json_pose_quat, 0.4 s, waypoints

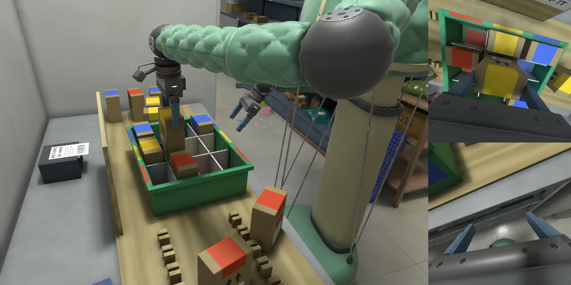R 382 -97 37, 57 0 -82, 0 -100 0, 110. L 658 193 220, 0 0 -100, 21 -98 0, 94. Base. Camera 681 1011 597, -16 -85 -50, -98 17 2
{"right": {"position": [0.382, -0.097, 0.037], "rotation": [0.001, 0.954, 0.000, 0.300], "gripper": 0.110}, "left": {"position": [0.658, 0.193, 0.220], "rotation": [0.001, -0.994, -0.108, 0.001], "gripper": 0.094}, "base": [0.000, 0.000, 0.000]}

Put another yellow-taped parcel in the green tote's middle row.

{"left": {"position": [0.658, 0.193, 0.145], "gripper": 0.087}}
